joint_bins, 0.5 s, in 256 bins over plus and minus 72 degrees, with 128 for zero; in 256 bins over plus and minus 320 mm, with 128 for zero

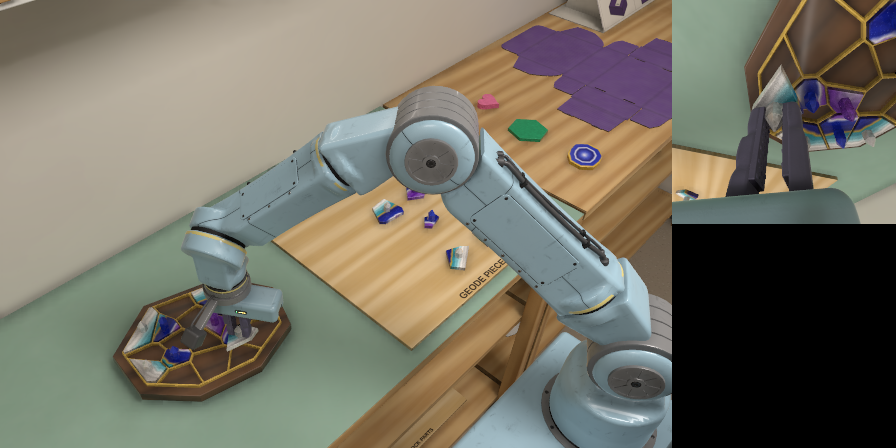R joints -29 42 9 89 -24 59 82, 523 324 94, -1 -1 -100, 83 55 -1, 12. Torso joints 496. Base. Camera -28 636 884, 53 -51 -68, -70 -72 0

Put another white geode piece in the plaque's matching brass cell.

128 129 128 129 129 125 129 25 128 128 128 128
